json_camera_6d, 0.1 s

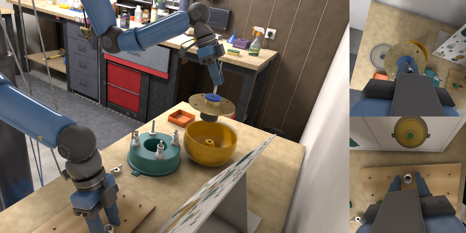R -157 260 613, 19 92 33, -41 38 -83, 42. L 148 -121 894, 33 92 23, -45 37 -82, 10. Camera 572, 12 -88 -47
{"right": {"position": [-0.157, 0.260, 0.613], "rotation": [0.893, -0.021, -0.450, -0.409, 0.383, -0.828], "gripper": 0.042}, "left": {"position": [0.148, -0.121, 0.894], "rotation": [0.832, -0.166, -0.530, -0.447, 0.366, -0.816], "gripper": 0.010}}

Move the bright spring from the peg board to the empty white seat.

{"right": {"position": [-0.158, 0.260, 0.613], "rotation": [0.891, -0.026, -0.454, -0.410, 0.387, -0.826], "gripper": 0.002}, "left": {"position": [0.147, -0.124, 0.892], "rotation": [0.831, -0.168, -0.530, -0.447, 0.367, -0.816], "gripper": 0.000}}
